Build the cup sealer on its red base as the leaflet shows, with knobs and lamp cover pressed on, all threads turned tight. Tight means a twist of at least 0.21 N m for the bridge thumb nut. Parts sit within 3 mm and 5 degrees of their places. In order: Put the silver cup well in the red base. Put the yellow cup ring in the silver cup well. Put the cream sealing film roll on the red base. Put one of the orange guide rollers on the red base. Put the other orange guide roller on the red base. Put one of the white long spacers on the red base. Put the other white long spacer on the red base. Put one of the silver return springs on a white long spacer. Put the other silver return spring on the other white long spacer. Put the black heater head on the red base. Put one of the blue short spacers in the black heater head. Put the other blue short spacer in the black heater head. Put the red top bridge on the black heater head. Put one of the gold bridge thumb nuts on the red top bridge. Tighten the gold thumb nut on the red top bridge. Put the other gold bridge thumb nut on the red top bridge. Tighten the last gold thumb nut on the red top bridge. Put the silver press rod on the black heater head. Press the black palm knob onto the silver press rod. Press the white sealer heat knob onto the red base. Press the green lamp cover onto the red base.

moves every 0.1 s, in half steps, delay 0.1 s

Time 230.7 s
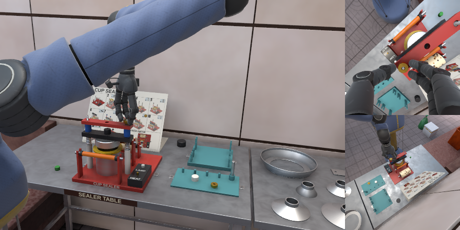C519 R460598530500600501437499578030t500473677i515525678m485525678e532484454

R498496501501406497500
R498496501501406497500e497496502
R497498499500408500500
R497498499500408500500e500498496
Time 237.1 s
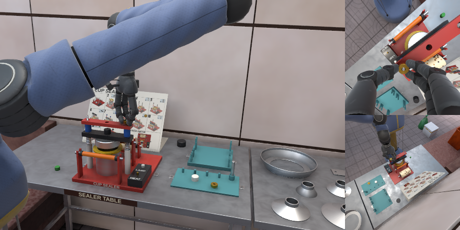C519 R460599530500600501449499586014t500481677i515517678m485518678e534489455

R496498500500592500500
R496498500500592500500e504510500
R497496499500564500500
R497496499502526499500
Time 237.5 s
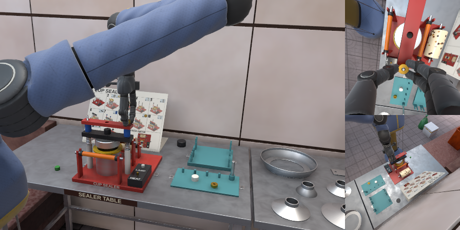C519 R459599530500600500514500599014t500481677i515517678m485518678e534490456

hold
hold
Rt500509497i500494498m500493498e498494497
Rt500502499i500498499m500498499
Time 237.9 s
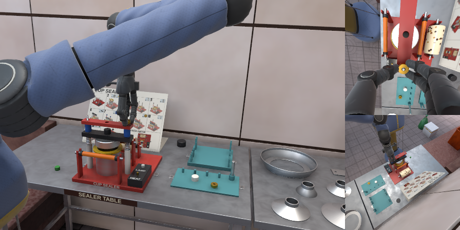C519 R459599529500600501520499598014t500481677i515517678m485518678e534490455

R497494499t500499500i500501500m500501500e494484494
R497492499500494500500t500498500i500503500m500502500e491478494
R499490498500460500500t500497500i500504500m500504500e494486494
R499490498500424500500t500495500i500506500m500506500e499494494
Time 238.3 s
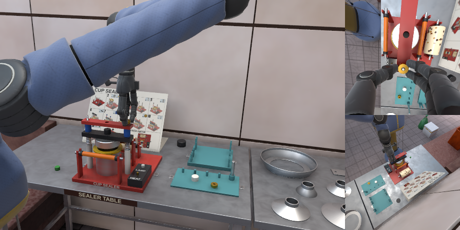C519 R459598530500600501514499599019t500478677i515519678m485519678e533485455

R499494498500410500500t500494499i500506500m500506500e500498496
R500496500500408500500t500496499m500504500
R500498500500408500500t500499499e501498497
R499498498500408500500
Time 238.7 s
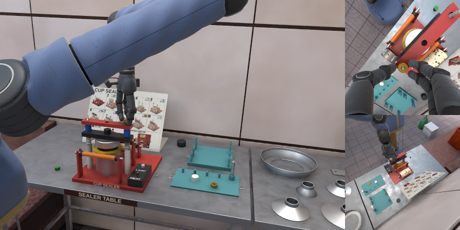C519 R460598530500600501449499586030t500472677i515525678m485525678e532484454

R499496498500408500500e498496497
R500498500499408498500
R498496501500408500500e497496499
R498496501500408500500
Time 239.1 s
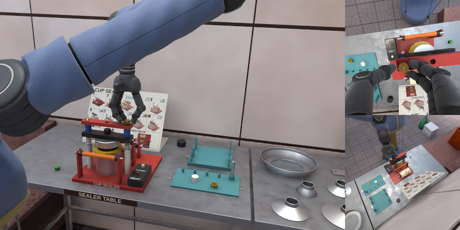C519 R460598530500600500403500523030t500473676i515525678m485526678e531481454

R497496499500410500500
R496498500500410500500
R497498502500410500500
R497498502500408500500
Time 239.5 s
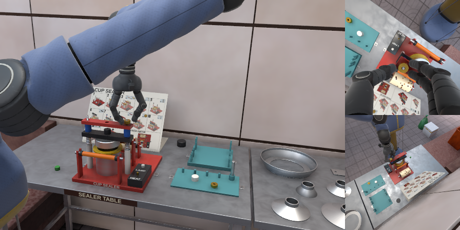C519 R460598530500600500407500463030t500473676i515525678m485526678e531481454

R497496499500408500500e501500497
R496496498500408500500
R494496499500408500500e498494497
R496498500500408500500
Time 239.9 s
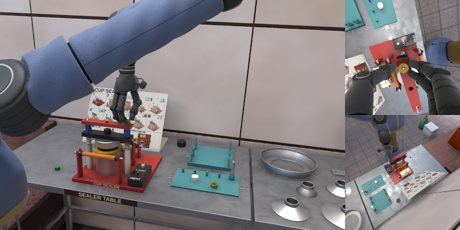C519 R460598531500600500454500411030t500473676i515525678m485526678e530481454

R496498500500408500500e499494498
R496498498500408500500
R496496498500406500500e500494496
R496498498500406500500
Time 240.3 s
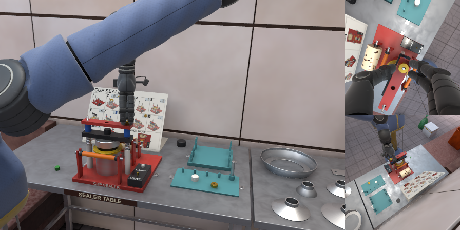C519 R459598531500600500523500403030t500473676i515525678m485526678e529479455

R495496496500408500500e500496496
R495496496500408500500
R496496498500408500500e500494496
R496498498500408500500
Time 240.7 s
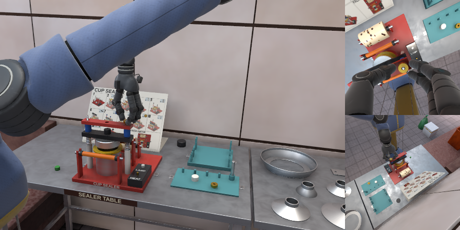C519 R459598531500600500581500441030t500473676i515525678m485526678e528477454

R496498498500406500500e500494496
R498498497500406500500
R497496495500408500500e499496494
R497496495500408500500
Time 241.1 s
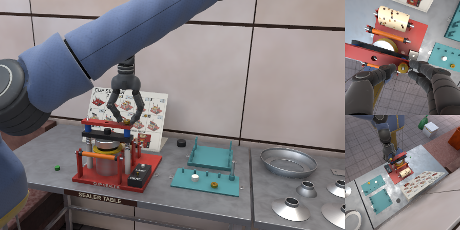C519 R459598530500600501600500509030t500473676i515525678m485526678e527475454

R498496497500408500500e500494496
R499498498498436501500
R497498499500474500500
hold
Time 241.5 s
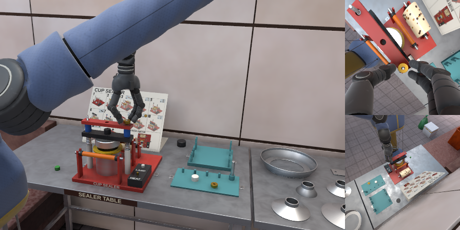C519 R459598530500600500580500560030t500473676i515525678m485526678e526473453

hold
R498502497500502500500t500504500i500495500m500495500
R497506495e516526499
Rt500504500m500495500e520534502
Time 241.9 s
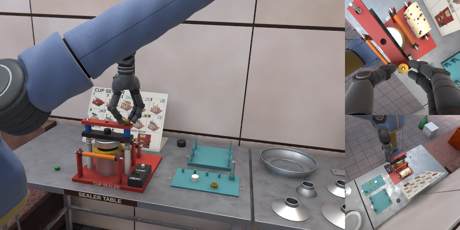C519 R459598530500600501580499560027t500474676i515524678m485524678e526473453

Rt500504500i500495500m500494500
Rt500504500i500495500m500495500e510516501
R497498499500508500500t500504500i500495500m500494500
R497498499500540500500t500499500i500499499m500499499
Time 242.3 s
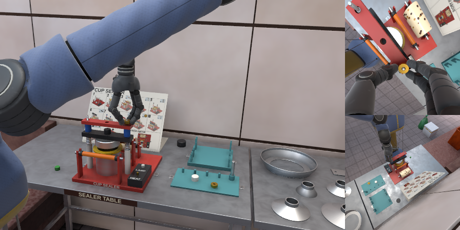C519 R459599530500600501580500559018t500479676i515519678m485518679e529477454

R497498499500574500500t500504498i500496498m500495498e507512500
R496498500500590500500t500510496i500493497m500492496
R496496500500594500500t500514495i500490497m500489496e506512501
R497496499500592500500
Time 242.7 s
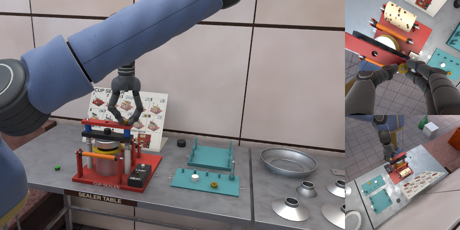C519 R459599530500600500600500508015t500480676i515518678m485517678e530479454

R497496499502592499500i500491497e506512499
R497496499500592500500
R497496499500592500500e507510500
R500496500500594500500
